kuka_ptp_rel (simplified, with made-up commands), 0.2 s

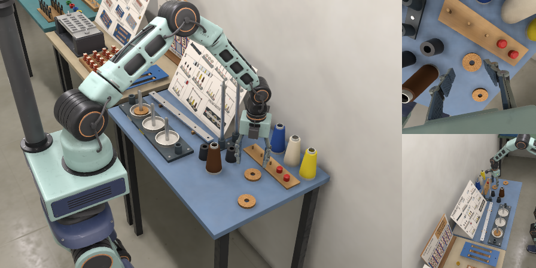R joints -12 56 -20 91 27 39 -70, 568 -23 71, -1 0 -100, 75 -66 -1, 76. Torso joints 437. Base. Camera -187 -1024 1151, 38 69 -62, 87 -49 0

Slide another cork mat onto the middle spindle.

PTP_REL {A1 1.26, A2 1.99, A3 0.72, A4 -1.29, A5 0.20, A6 -0.88, A7 -0.66}
